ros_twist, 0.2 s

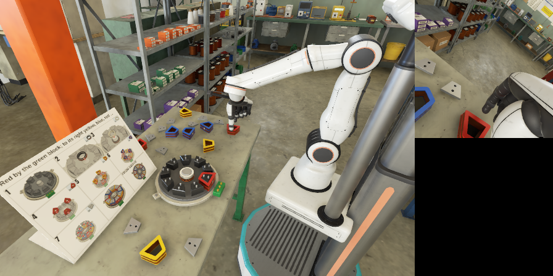R 485 -17 55, 0 0 -100, 34 -94 0, 42, tips 21 23 176, 21 110 178, 9 61 105, -14 57 94, -30 56 84. Base. Camera -13 841 660, 50 -64 -58, -79 -62 0

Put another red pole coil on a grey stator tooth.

twist: {linear: {x: 0.013, y: 0.007, z: -0.064}, angular: {x: 0.02, y: -0.01, z: 0.00}}
gripper: {position: 0.036}
thumb: {thumb_x: 0.000, thumb_y: 0.006, thumb_z: 0.000}
index: {index_x: 0.000, index_y: -0.012, index_z: 0.000}
middle: {middle_x: 0.000, middle_y: 0.000, middle_z: 0.000}
ring: {ring_x: 0.000, ring_y: 0.000, ring_z: 0.000}
little: {little_x: 0.000, little_y: 0.000, little_z: 0.000}
cmd_vel: {linear: {x: 0.000, y: 0.000}, angular: {z: 0.00}}
